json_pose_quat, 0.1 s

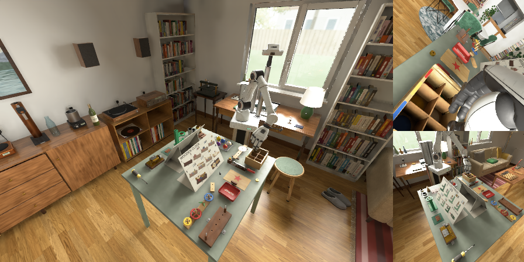R 515 215 119, 3 -21 -98, 96 -27 9, 12, tips 21 50 176, 34 83 178, 9 83 178, -14 58 94, -30 55 85. Base. Camera 1767 191 1064, -76 -34 -56, -40 92 -1
{"arm": {"position": [0.515, 0.215, 0.119], "rotation": [0.094, 0.795, 0.597, -0.053], "gripper": 0.012, "thumb": [0.021, 0.050, 0.176], "index": [0.034, 0.083, 0.178], "middle": [0.009, 0.083, 0.178], "ring": [-0.014, 0.058, 0.094], "little": [-0.030, 0.055, 0.085]}, "base": [0.000, 0.000, 0.000]}

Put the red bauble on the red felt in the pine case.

{"arm": {"position": [0.515, 0.215, 0.125], "rotation": [0.094, 0.795, 0.597, -0.055], "middle": [0.010, 0.084, 0.178], "little": [-0.030, 0.055, 0.084]}}
